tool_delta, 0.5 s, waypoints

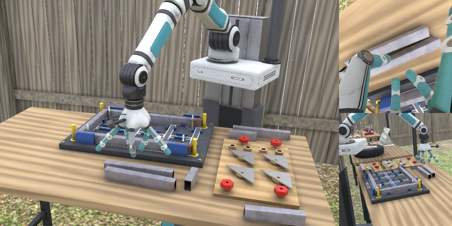R -105 509 1000, 0 100 -1, 8 1 100, 42, tips 0 -29 147, 113 -37 129, 17 23 147, -17 24 147, -113 -37 129. Base. Camera 597, 1 35 94, 100 -2 0

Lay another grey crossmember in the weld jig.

R479470546499500525499t500500500i499501500m500500500r500500500l500500500
